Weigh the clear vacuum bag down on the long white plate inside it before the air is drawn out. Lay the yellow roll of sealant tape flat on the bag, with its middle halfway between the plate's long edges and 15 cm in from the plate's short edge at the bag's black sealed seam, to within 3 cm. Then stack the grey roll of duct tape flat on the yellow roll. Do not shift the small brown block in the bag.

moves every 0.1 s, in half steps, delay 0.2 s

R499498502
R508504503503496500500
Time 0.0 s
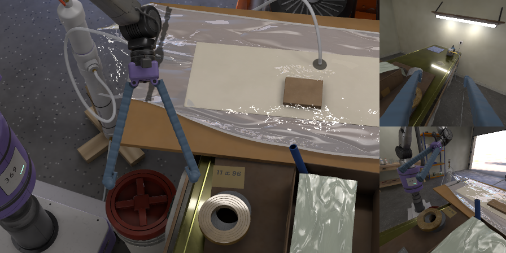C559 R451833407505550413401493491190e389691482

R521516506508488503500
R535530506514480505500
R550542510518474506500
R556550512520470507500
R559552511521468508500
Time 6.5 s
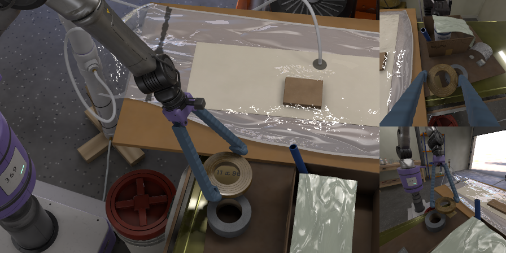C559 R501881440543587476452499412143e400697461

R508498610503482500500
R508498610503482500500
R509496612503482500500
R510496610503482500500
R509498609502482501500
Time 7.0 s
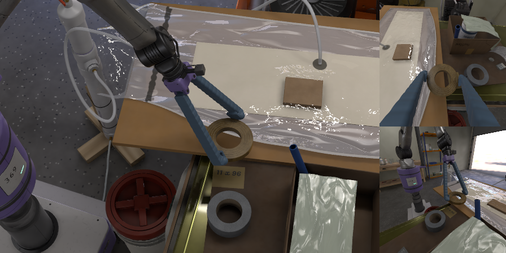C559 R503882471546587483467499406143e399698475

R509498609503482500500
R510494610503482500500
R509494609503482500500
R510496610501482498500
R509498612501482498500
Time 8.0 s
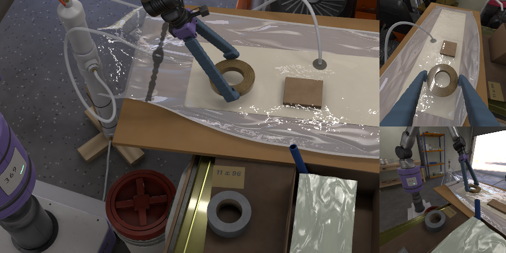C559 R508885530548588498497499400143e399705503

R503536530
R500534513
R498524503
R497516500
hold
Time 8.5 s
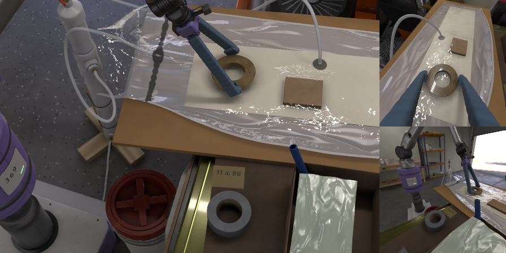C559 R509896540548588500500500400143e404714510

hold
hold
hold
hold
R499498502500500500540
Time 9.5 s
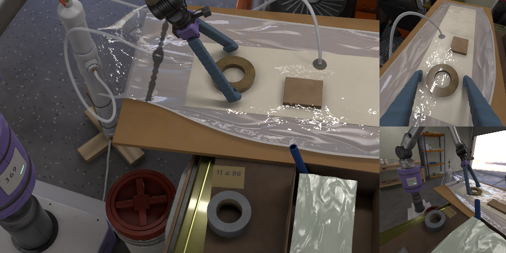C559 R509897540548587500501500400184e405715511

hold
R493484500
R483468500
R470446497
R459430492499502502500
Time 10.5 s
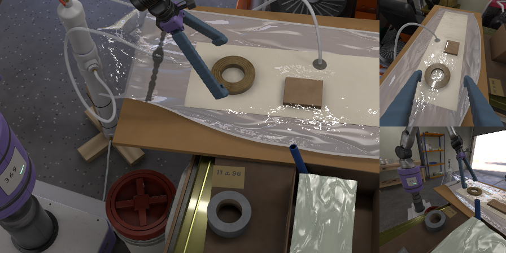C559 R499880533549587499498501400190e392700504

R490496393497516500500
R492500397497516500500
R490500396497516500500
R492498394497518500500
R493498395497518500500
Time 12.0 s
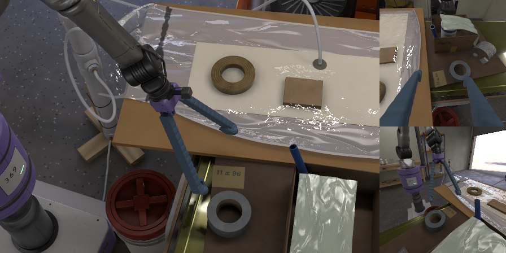C559 R493879443544587479455501411190e394692464

R501510418497514500500
R502512434497512500500
R503512455496508499500
R505512474496506499500
R504506488
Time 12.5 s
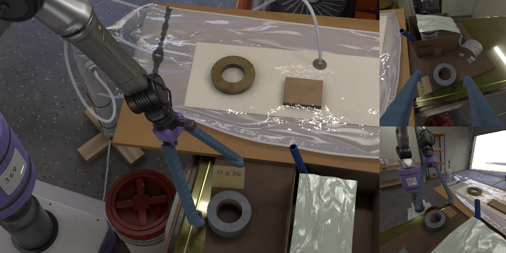C559 R494882420540588474445501417190e397695452

R501500496498502499500
hold
hold
R505510496
R512526491
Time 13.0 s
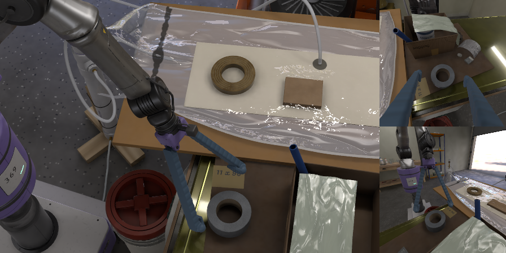C559 R494884418540587472443500418190e400697451

R520540487
R524544485
R521542486
R517534488
R512520491
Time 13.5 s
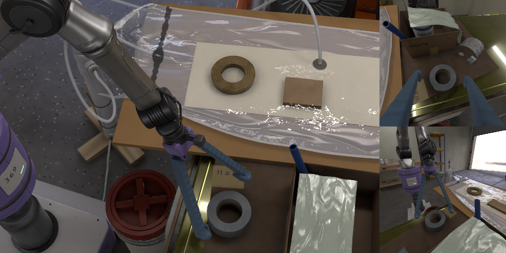C559 R499894415540587472443500418190e407704449

R505512496
R503502500
hold
hold
R499496502500500500460
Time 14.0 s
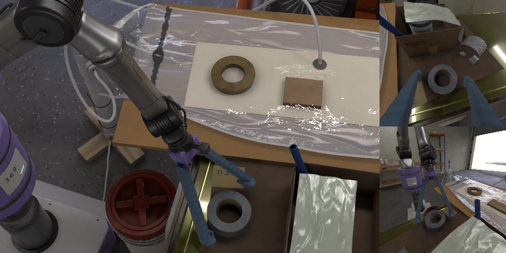C559 R502899413540587472443500418190e412710447

R499498502500500500460
R500498500500500500460
R498496499500500500460
R497496500500500500475
R499496502
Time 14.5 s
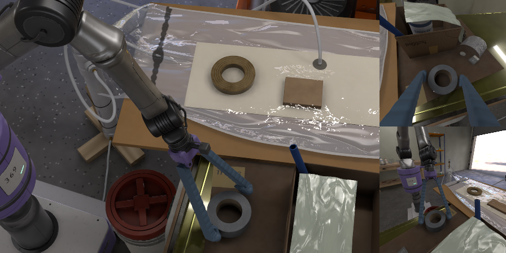C559 R502899413540587472443500418144e413710447

R499494502
R499482502
R499464502
R498442506
R500430513
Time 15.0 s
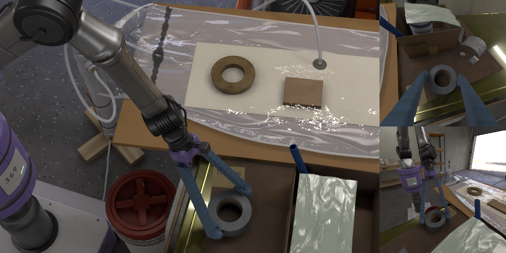C559 R502898413540587472443500418133e412709447

R499442522
R500462527
R501480518
hold
hold
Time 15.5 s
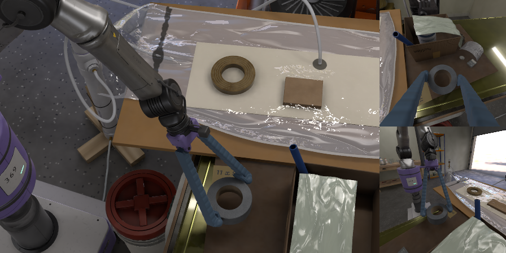C559 R502885418540587471443499418133e404701451

hold
R500490517500498500500
R501484538500494500500
R501478566500490500500
R502476584501488498500
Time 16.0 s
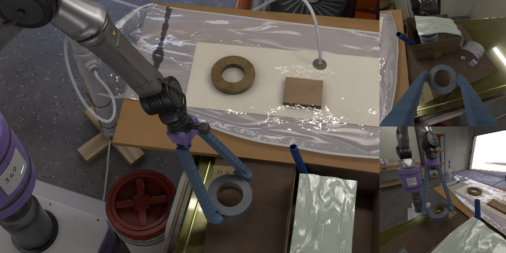C559 R502885419540587472443500418133e403700452

R504474598501484498500
R505476604502482501500
R504478605502484501500
R504478605503484500500
R505480604503482500500
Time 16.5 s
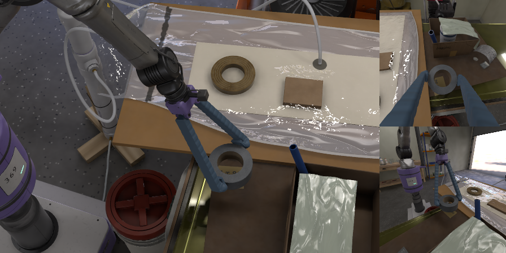C559 R504879446544587477455499411133e399697464

R505482604503482500500
R507486605503484500500
R506486606502484501500
R504488605502484501500
R507490605503482500500
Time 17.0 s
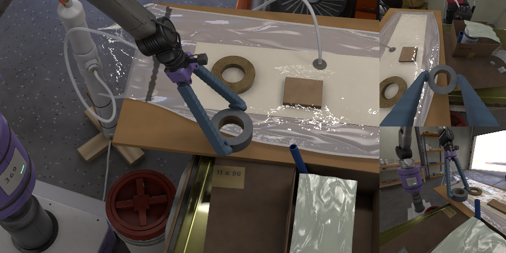C559 R505876475546587484469499405133e396695477

R507492605504482498500
R506492606503482500500
R506494606501484498500
R507494605501484498500
R507496605503482500500
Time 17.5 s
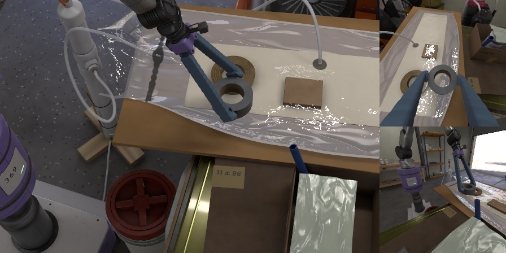C559 R507875504548587492484499401133e394696489

R506498602503484500500
R505508594503486500500
R503514582503490500500
R503526562503494500500
R501534546503494500500
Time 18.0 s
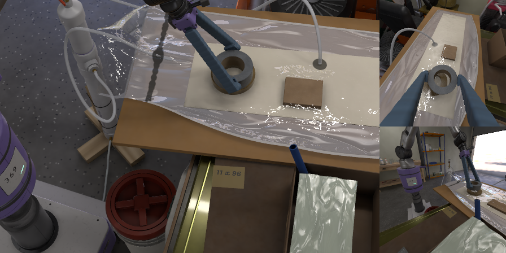C559 R509877532549587498498499400133e395701501

R501536526
R500532510
R498524503
R497514500
hold
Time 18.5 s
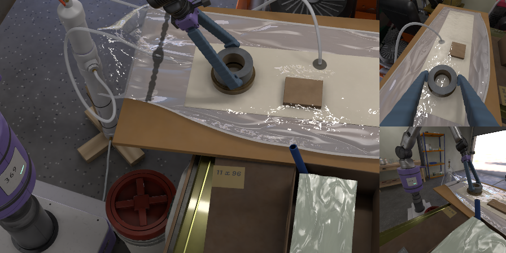C559 R509887541549587501501500400133e400708508

R497498500
hold
R498496499
R498498499500502500540
R500500497500500500540
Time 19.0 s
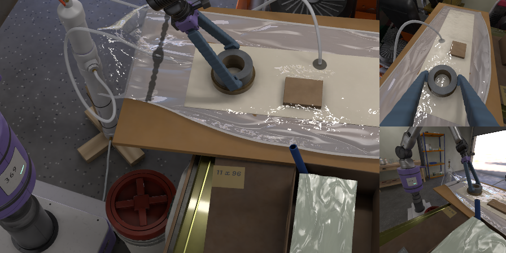C559 R509888540549587500501499400133e401710509

R498498499500500500540
R497498500500500500540
R499496502500500500517
hold
R498494499
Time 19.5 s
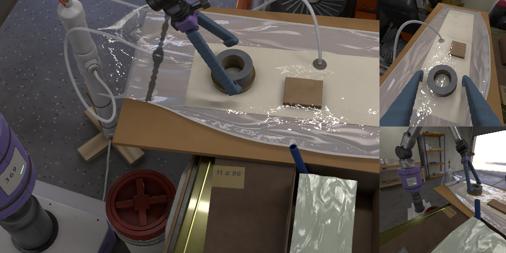C559 R509888540549587500500500400177e401710509

R490484500
R482468501
R470444500
R460430500
R456422499
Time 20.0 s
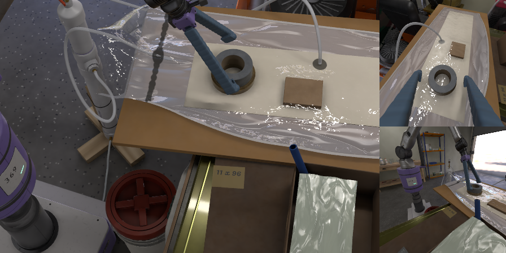C559 R507884541549587500500500400190e398707509

R456424499
R463434500
R467446501
R477462500
R486474499
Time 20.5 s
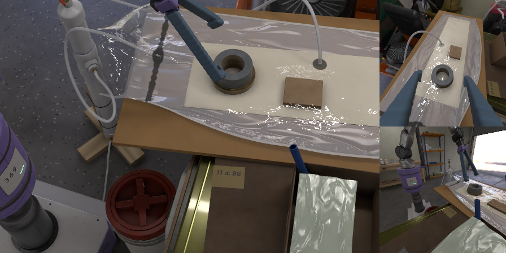C559 R497866540550587500500500400190e383693503

R493486500
hold
hold
hold
hold
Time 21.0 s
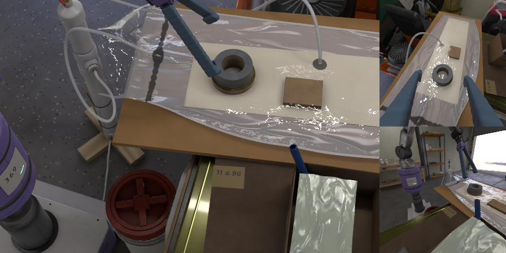C559 R493860540549587500500500400190e378689502

hold
hold
hold
hold
hold
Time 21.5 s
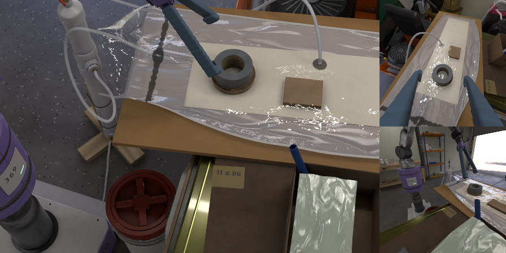C559 R493860540549587500500500400190e378689502

hold
hold
hold
hold
hold
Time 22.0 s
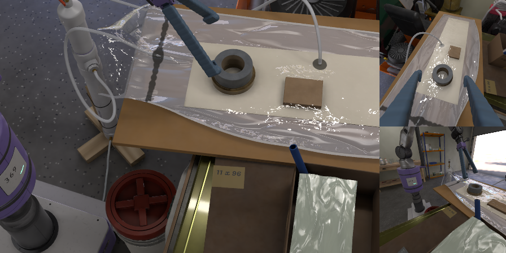C559 R493860540549587500500500400190e378689502

done
